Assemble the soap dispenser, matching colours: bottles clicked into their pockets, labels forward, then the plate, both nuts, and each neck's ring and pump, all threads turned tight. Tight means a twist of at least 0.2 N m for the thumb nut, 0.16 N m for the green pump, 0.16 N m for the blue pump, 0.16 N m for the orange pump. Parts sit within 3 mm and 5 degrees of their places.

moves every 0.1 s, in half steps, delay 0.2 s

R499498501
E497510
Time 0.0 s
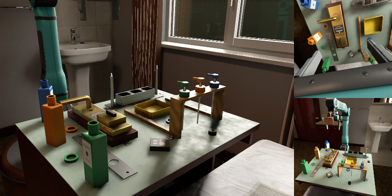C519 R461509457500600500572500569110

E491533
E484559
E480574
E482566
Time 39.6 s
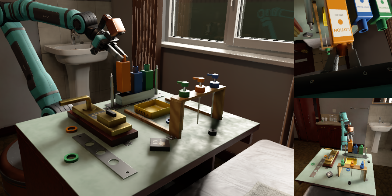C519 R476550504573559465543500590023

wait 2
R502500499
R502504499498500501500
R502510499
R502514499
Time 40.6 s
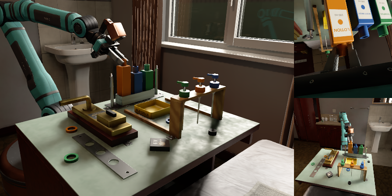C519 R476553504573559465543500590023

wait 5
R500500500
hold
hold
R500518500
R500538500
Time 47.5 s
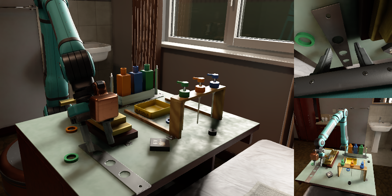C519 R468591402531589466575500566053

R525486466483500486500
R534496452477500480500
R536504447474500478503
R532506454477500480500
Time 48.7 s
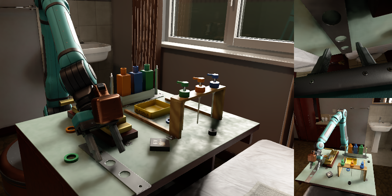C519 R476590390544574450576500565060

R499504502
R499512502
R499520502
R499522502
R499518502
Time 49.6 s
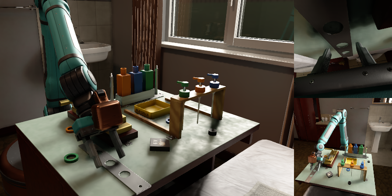C519 R476595390544574450576500565060

R499498502499500502460
R499498502499500502460
R499498502500500500460
R500498503500498500490
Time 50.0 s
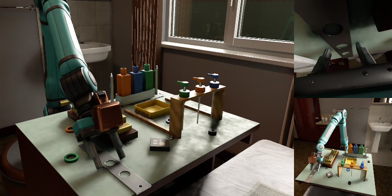C519 R476595390544574449576500565044

R500498503500498500490
R500498503500500500490
hold
hold
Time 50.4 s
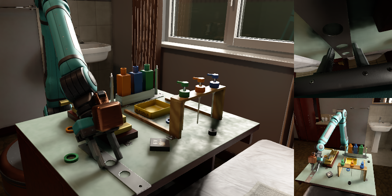C519 R476595390544574450575500566043

hold
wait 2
R500484506500498500500
R501466514500496500500
R504438535500488500500
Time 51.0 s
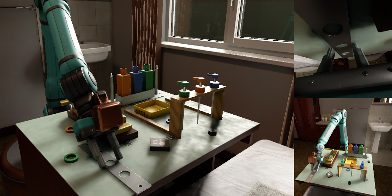C519 R476595390544574450575500566043

R505418558499480499500
R509404582499472499500
R513402596499466499500
R515410609500460500500
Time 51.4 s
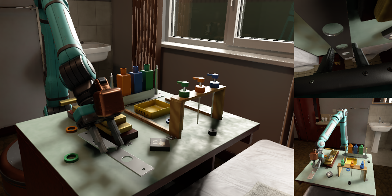C519 R477584398549574454569500573043

R515418619500456500500
R516426626500454500500
R515428632500454500500
R513434633502454499500
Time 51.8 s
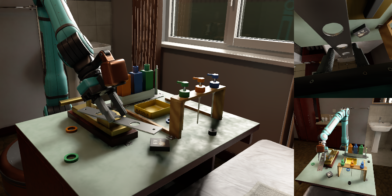C519 R480570417558574466550501587043

R513442633502454499500
R513454633502452499500
R512464633500452500500
R512474633500452500500
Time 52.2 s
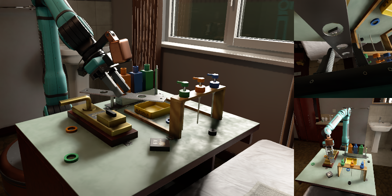C519 R482560439565574483525501597043

R512478634500452500500
R511482636502452500500
R510484636502452500500
R509484634502452500500
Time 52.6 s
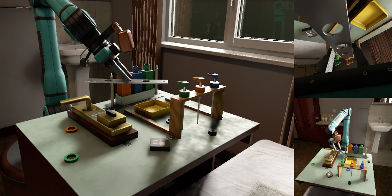C519 R484556461567574501498501600043

R510484633502452498500
R509484633502452498500
R508484633500452498500
R507486634500452500500
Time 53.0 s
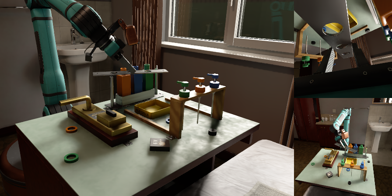C519 R486554483564574519471501596043

R505490633500452500500
R504496623502456501500
R505504610503460499500
R503512580503470499500
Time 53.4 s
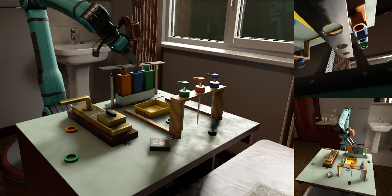C519 R487552505557574535446502584043

R501514553501480498500
R500510526
R500504513500496500500
hold
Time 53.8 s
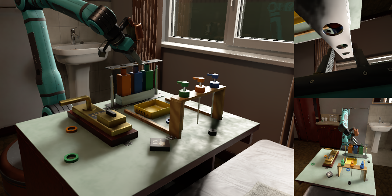C519 R488554516552574543435501576043

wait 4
R497498500
hold
hold
hold
R497500500
R497502500
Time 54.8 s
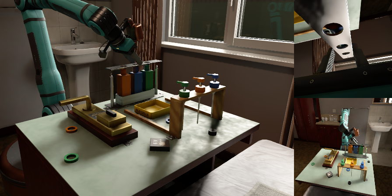C519 R488555516551574543434501576043

R497508500
R500512500499500502500
R500512500
R499510502
hold
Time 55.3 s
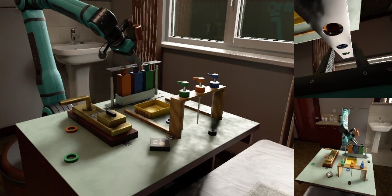C519 R488556516551574543434501575043

hold
hold
R500504500
R500510500
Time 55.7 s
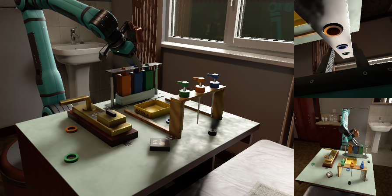C519 R488558516551575543434501575043

R499520502
R497524500
R497520500
R497514500
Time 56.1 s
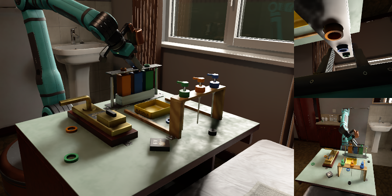C519 R488560516551575543434501576043

R499506502
hold
hold
R499500502500500500513
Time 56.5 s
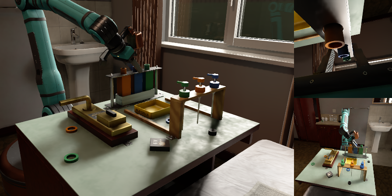C519 R488562516551575543434501575043

hold
hold
hold
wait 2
R499482502
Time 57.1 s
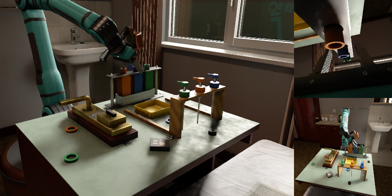C519 R488563516551575543434501575056

R502468501
R513452503496498505500
R526446507491494511496
R548456512484490518500
R565474515479488524500
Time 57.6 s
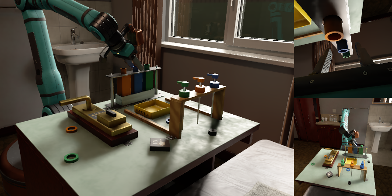C519 R489558516550576542434501575056

R579492518474486528500
R584498519471486528495
R586504518470486527500
R586510517470484526500
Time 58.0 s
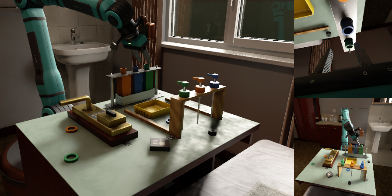C519 R500554519535587535429500570047

R586522516469484526500
R584536517469484525500
R578556516471486524500
R570574514473488521496
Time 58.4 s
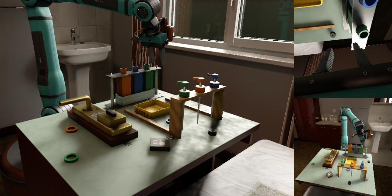C519 R515556521518596521423500563047

R558594511476490518500
R549606509479492513500
R535612507484494509500
R525606504490496507500
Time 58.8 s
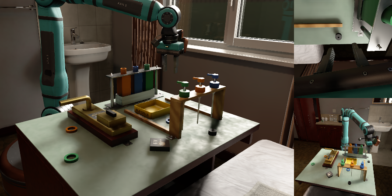C519 R527570524504600506418500558043

R511584502495496503500
R504558499
R498530501
hold
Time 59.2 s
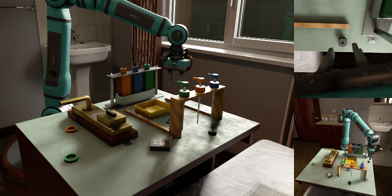C519 R531587524500600500417499555043

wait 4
R497496499
hold
hold
R497504499
R497514499
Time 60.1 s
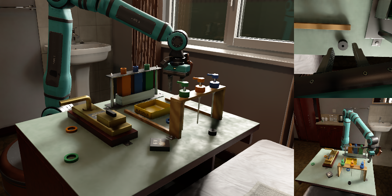C519 R531590524500600500417500555043

R497526499
R499534498
R497530499
R497520499
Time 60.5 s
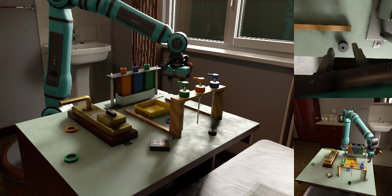C519 R531593524500600500417500555043

R498508501
hold
hold
R497498499500500500460
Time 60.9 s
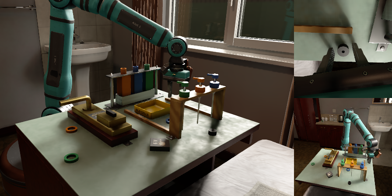C519 R531596524500600500417500555043

R497498499500500500460
R497498499500500500460
R497498499500500500475
hold
hold
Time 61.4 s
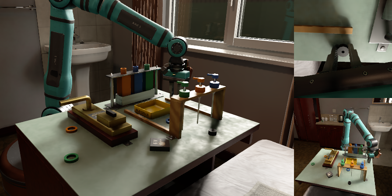C519 R531596524500600500417500555025

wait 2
R498484501
R498466501
R497434502
R492410503
R483392507500498500500
R474384512500494500500
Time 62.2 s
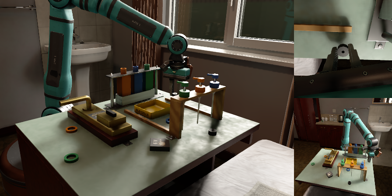C519 R531590524500600500417500555025

R463382517500492500500
R456384521500490500500
R444396528500488500500
R434412533500484500500
